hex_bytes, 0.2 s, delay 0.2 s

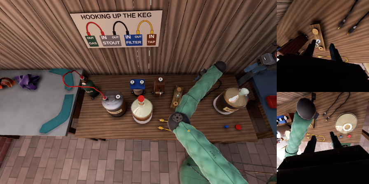R 601 627 432, -28 95 12, 96 28 5, 46. L 429 924 532, -36 93 -1, 67 26 -69, 46. Base. Camera 1125, -5 89 44, 100 5 0

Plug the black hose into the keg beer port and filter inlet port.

7D98378BF7EE72C88F9419128F095C7476D795193D800800800
